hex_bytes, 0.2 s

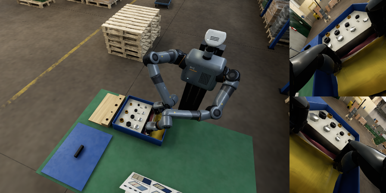R 131 1091 763, -1 100 0, -95 -1 30, 0, tips 16 34 124, 24 48 124, 6 48 124, -13 47 121. L 80 1092 597, 1 100 0, 95 -1 -30, 0, tips 18 -41 123, 24 -57 124, 6 -53 125, -13 -49 121. Base. Camera 1985, 2 76 65, 100 -3 0

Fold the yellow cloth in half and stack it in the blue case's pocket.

7F781980A800800800FF48008008008008008008008008008008008008017E57FF800800800FFF800800800800800800800800800800800800800800800
